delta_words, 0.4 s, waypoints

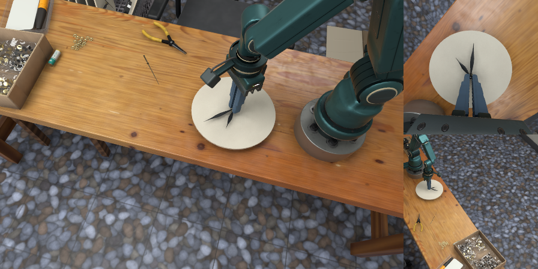R 97 532 349, 0 100 0, -45 0 89, 5. Camera 1293, 3 89 46, 100 -4 0

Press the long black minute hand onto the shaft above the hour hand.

R up 4 open 2
